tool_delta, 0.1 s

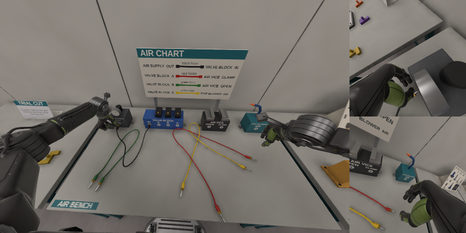R 391 426 285, 0 100 1, 54 -1 84, 28, tips 15 25 124, 24 68 126, 6 68 125, -10 40 66, -22 39 60. L -390 577 498, 40 90 16, 92 -40 -4, 12, tips 20 -40 120, 24 -67 125, 6 -67 125, -10 -41 66, -22 -40 59. Base. Camera 629, 0 70 71, 100 0 0

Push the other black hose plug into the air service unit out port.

R500500500500500500501t500500500i500500500m500500500r500500500l500500500 L489506507501516502533t495534505i500500500m500500500r500500500l501501501 B500500500
